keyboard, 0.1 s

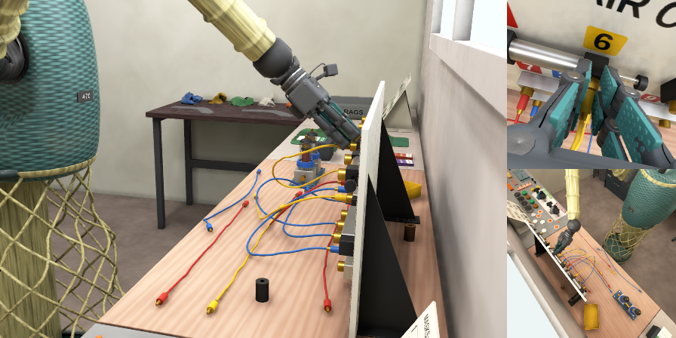R 201 229 1083, 70 69 -20, -28 1 -96, 13. Camera 527, 0 27 96, 100 0 0

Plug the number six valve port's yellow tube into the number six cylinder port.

> z13
